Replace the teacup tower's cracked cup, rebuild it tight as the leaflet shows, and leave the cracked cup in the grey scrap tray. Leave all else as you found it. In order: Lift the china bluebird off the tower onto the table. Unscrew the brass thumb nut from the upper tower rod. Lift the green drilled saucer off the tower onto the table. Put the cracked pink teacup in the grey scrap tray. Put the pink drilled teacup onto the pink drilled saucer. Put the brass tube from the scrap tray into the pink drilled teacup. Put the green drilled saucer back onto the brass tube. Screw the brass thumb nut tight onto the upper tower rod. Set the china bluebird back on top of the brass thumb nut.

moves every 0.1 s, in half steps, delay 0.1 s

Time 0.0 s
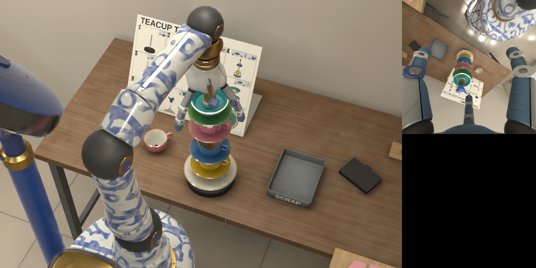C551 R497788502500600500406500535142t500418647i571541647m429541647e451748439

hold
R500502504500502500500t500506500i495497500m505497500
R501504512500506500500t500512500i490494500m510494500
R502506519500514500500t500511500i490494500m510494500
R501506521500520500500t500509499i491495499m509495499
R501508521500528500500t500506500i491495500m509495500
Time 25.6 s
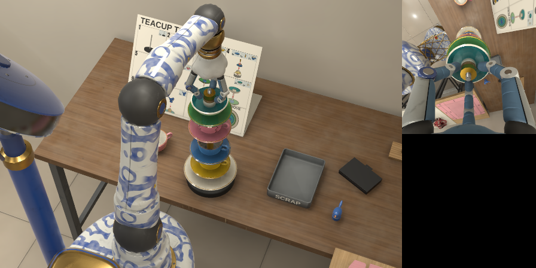C551 R499824547500600500600500505038t500473646i524514646m476513646e465751474

R500500500500608500500
R500500500500610500500
R500500500500610500500
R501500498500610500500
R500500500500610500500
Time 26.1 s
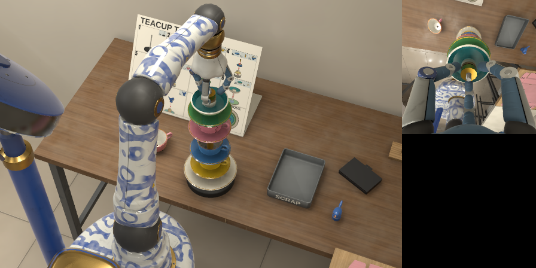C551 R499824547500600500558500419038t500473646i524514646m476513646e464752475

R500498500501610498500
R500498500499610497500
R500500500498604499500
R500500500500566500500
hold
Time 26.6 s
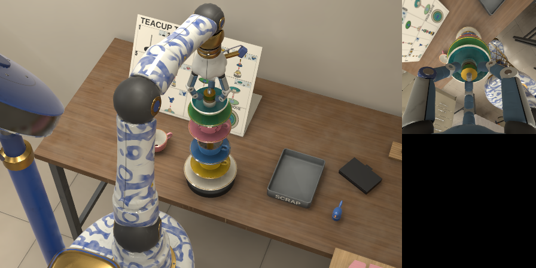C551 R499824547500600500475500403038t500473646i524514646m476513646e462752476

hold
hold
R500500500500498500500t500502500i499499500m502499500
R500500500500496500500t500507500i494496500m504498500
R500500500500490500500t500504500i492495500
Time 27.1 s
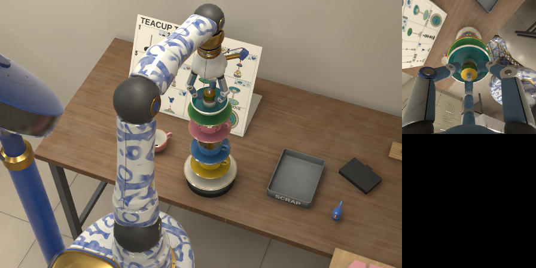C551 R499824547500600500474500403034t500476646i522513646m478513646e462752475

R500500500500484500500t500504500i497498500m504498500
R500498500500468500500t500499500i499500500m504498500
R500498500500450500500t500503499i496498498m505498498
R500500500500424500500t500506498i491495496m509496496
R500500500500400500500t500504498i494496497m506498497
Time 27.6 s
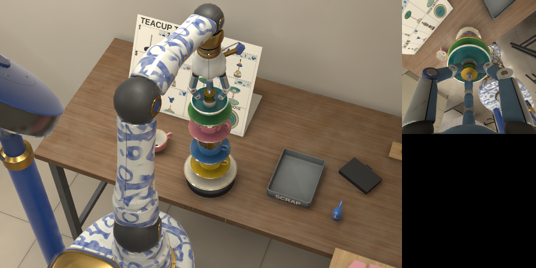C551 R499824547500600500512500401027t500479646i518512646m480510646e463752475

R500500500499390502500t500505498i494495497m507497497
R500500500499388502500t500506498i492494497m508496497
R500498500500388500500t500507498i491494496m510496496
R501498498500390500500t500508497i490493495m511495495
R501500498500388500500t500509496i489492494m513495494
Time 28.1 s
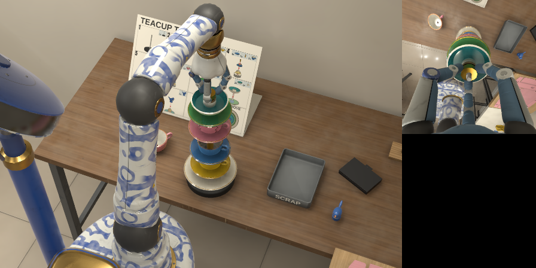C551 R499824547500600500590500457026t500479646i518511646m481510646e464751474

R502500501499388502500i488492494
R502498501499388502500t500509496
R502498501500388500500
R500498500500390500500
R502500501500388500500
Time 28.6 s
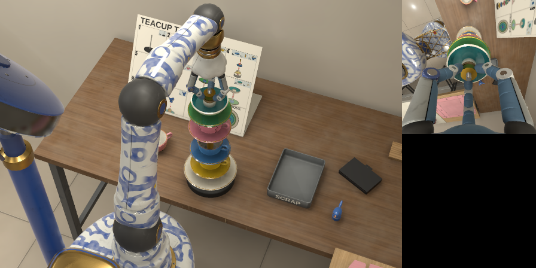C551 R499824547500600500584500554026t500479646i518511646m481510646e466751474

R502500501499386502500
R502498501499388502500
R502498501500388500500
R502498501500390500500
R502500501500388500500
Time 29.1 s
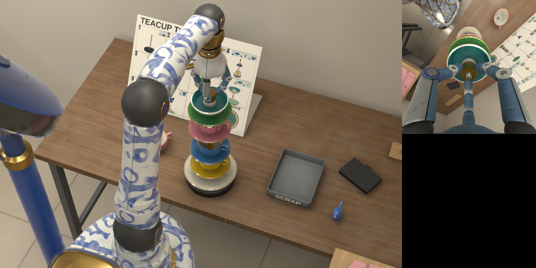C551 R499824547500600500499500600026t500479646i518510646m481510646e467751473

R502500501500388500500
R502498501500386500500
R502498501500388500500
R502498501500388500500
R500498500500388500500
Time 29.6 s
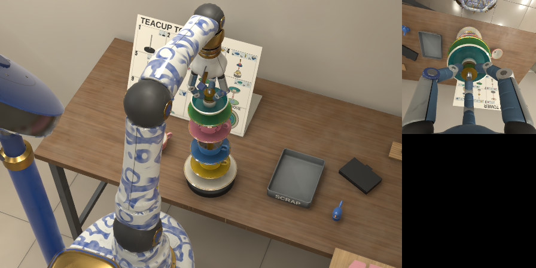C551 R499824547500600500414500552026t500479646i518511646m482510646e468751473

R500500500500388500500
R502498501500388500500
R502498501500388500500
R500500500500386500500
R500498500502388501500
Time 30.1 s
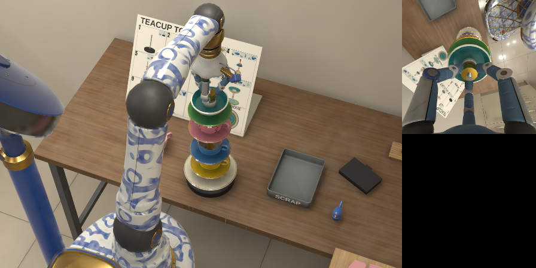C551 R499824547501600500411500454026t500480646i518511646m481510646e470751472

R500498500499396502500
R500500500500434500500
R500500500500474500500
R500498500t500507497i489493495m509495496
Rt500506498i491495496m507497497
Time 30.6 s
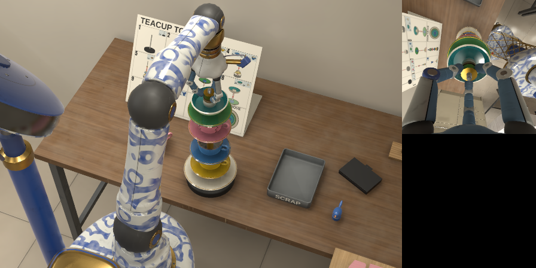C551 R499824547500600500444500417026t500480646i518511646m481510646e470752472

Rt500504498i493496497m505497498
R500500500500504500500t500502499i498498499m502499499
R500500500500512500500t500499500i501500500m501500500
R500500500500530500500t500499500m499500500
R500500500500550500500t500498500i501501500m499501500
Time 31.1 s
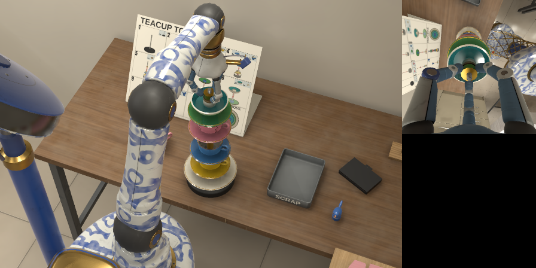C551 R499824547500600500436500423029t500478646i520511646m480512646e470752472

R500500500500578500500t500498500i502502500m498501500
R500498500500600500500t500497500i502502500m497501500
R500498500500608500500t500498500
R500500500500612500500t500498500i502501500
R500500500500610500500t500498500m499501500
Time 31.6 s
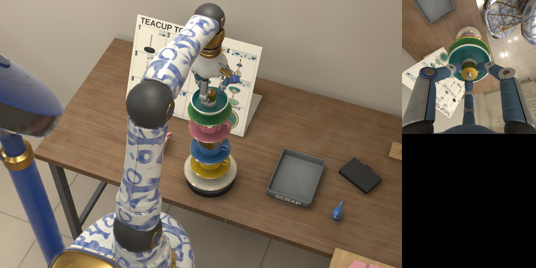C551 R499823547500600500400500499036t500475646i522514647m477513646e469751472

R500500500500612500500
R500500500498612499500t500499501i501500500
R500500500498612499500
R500500500500612500500
R501500498501610498500
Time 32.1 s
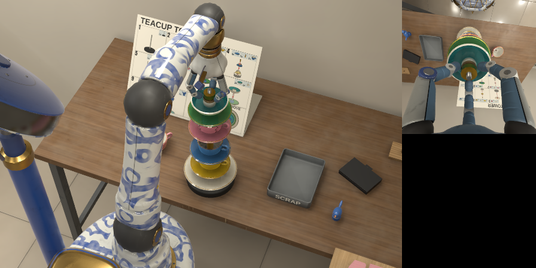C551 R499824547500600500447500585038t500473647i523514647m476513646e468751473

R500500500500610500500
R500500500500612500500
R502500501500612500500
R500498500500612500500
R500498500500612500500
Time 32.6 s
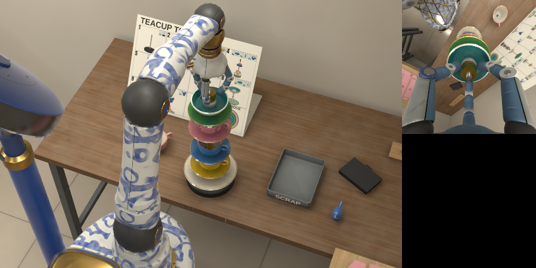C551 R499823547500600500543500590038t500473647i523514647m476513646e467751474

R500500500500614500500
R500500500501612498500
R500500500501610498500
R500500500500612500500
R500500500500614500500
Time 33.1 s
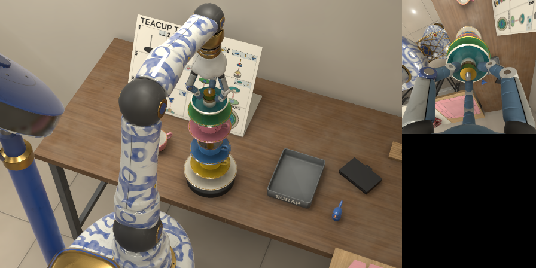C551 R499824547500600500600500510038t500473647i523514647m476513646e465751474

R500500500500612500500
R501498498500612500500
R500498500500612500500
R500500500501612498500
R498500499501612498500
